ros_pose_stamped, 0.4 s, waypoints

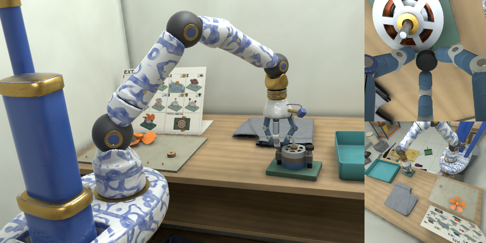R 461 -330 96, 0 -1 -100, -64 77 -1, 29, tips 0 -23 146, 20 11 146, -19 11 146. Base. Camera -686 -712 595, 80 52 -32, 51 -85 -10
pose: {position: {x: 0.4610, y: -0.3295, z: 0.0963}, orientation: {x: 0.340, y: -0.940, z: 0.006, w: 0.004}}
gripper: {position: 0.0288}
thumb: {thumb_x: 0.0000, thumb_y: -0.0227, thumb_z: 0.1464}
index: {index_x: 0.0195, index_y: 0.0109, index_z: 0.1462}
middle: {middle_x: -0.0190, middle_y: 0.0114, middle_z: 0.1460}
base: {forward: 0.0000, left: 0.0000, turn_left: 0.000}

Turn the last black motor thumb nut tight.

pose: {position: {x: 0.4603, y: -0.3300, z: 0.0942}, orientation: {x: 0.341, y: -0.940, z: 0.005, w: 0.004}}
gripper: {position: 0.0220}
thumb: {thumb_x: 0.0000, thumb_y: -0.0188, thumb_z: 0.1464}
index: {index_x: 0.0160, index_y: 0.0095, index_z: 0.1457}
middle: {middle_x: -0.0172, middle_y: 0.0092, middle_z: 0.1461}
